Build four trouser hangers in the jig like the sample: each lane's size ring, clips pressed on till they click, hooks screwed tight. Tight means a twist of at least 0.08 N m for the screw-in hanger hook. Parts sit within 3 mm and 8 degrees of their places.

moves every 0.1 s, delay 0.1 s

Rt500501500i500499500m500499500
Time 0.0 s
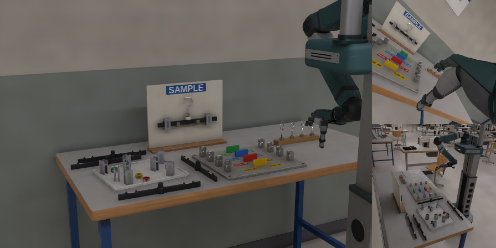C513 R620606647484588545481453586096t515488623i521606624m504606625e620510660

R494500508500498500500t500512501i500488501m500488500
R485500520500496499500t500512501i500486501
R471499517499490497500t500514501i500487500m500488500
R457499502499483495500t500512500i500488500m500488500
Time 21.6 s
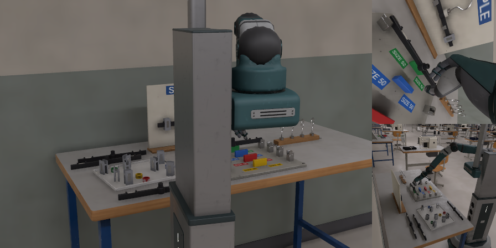C513 R564625709535592516462499592025t515526624i522566625m504567625e556504621

R522505447498510505500
R522505447498510505500
R523505448498511505500
R523505448498512505500
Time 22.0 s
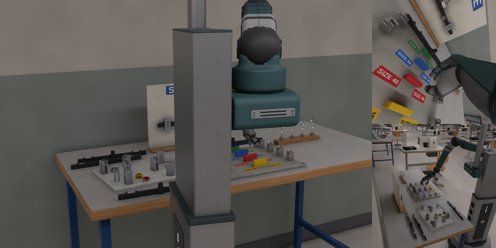C513 R572627686530595510476498597025t515526624i522566625m504567625e562495617

R523505447499512505500
R522505447499512505500
R522505448499513505500
R523506448499513505500
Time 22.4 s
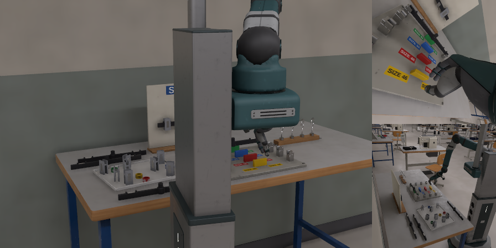C513 R580629663524597504495498600025t515526624i522566625m504567625e569491614

R523505448499514504500
R523505447499515504500
R523505447499515505500
R522505448500516505500
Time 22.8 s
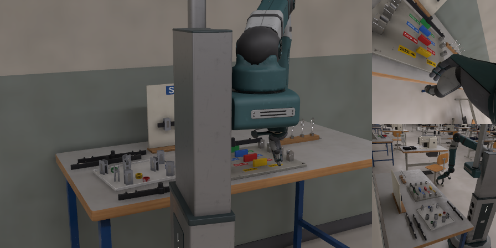C513 R589631640517599499517498599025t515526624i522566625m504567625e580491611

R520505453500516504500
R517504461500513503500
R512503474500509502500
R507501488
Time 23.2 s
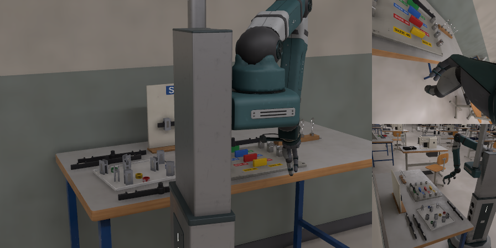C513 R595633621511599496537499593025t515526624i522566625m504567625e590493607

hold
hold
hold
hold
hold
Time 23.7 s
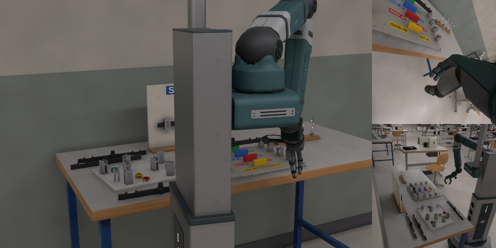C513 R596633620510599496539500592025t515526624i522566625m504567625e591493606

B498500506
B494500516
B490500529
R498500500 B487500540
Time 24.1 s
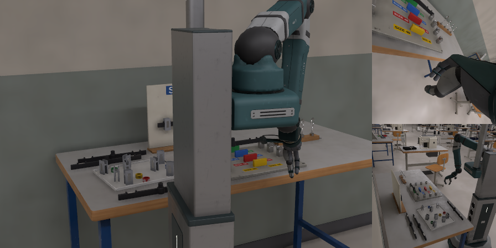C513 R590633622510599496535500594025t515526624i522566625m504567625e585493608

B483499550
B480499559
R499499499 B477499566
B475498572
